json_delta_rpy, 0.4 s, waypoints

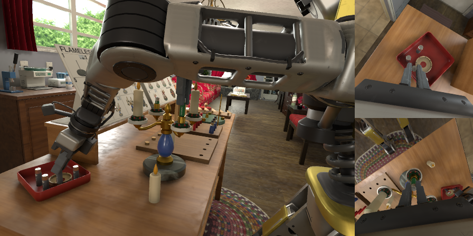R 366 46 255, 0 0 -100, 26 96 0, 13. L 630 214 69, 47 17 -86, 34 -94 0, 13. Base. Camera 186 566 340, 34 -91 -24, -93 -36 7

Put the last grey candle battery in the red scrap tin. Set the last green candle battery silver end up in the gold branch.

{"right": {"position": {"x": 0.1, "y": 0.0, "z": -9.5}, "grip": 0.00}, "left": {"position": {"x": 0.2, "y": -0.1, "z": -9.6}, "rotation": {"roll": 0.0, "pitch": 0.0, "yaw": 0.1}, "grip": 0.00}, "base": {"forward": 0.1, "left": 0.0, "turn_left": 0.0}}
